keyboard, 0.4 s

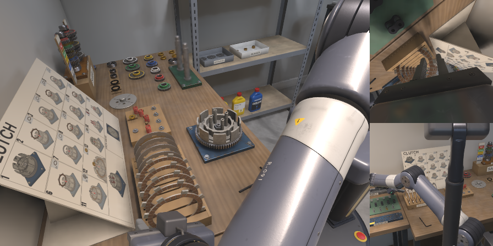R -90 373 184, -48 59 65, -87 -38 -29, 27. Base. Camera 1344, -5 63 78, 100 8 0

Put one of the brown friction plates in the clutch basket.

> a2 w7
